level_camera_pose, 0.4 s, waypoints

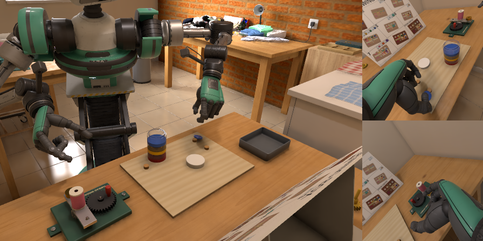R -236 366 541, 89 42 -17, -26 16 -95, 47, tips 15 5 124, 15 89 125, 6 44 74, -10 40 66, -22 39 60. L 61 394 752, -30 95 -4, -14 0 99, 24, tips 16 -20 107, 16 -74 107, 6 -44 74, -10 -40 66, -21 -39 60. Base. Camera 478, 2 47 88, 100 -4 0
R441591385589542483474516405047t500500500i500500500m500500500r500500500l500500500 L515598438470595496486500599024t500500500i500500500m500500500r500500500l500500500 B500500500

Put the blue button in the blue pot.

Ri500501500l501500500 L520604442473594477433499574024l501500500
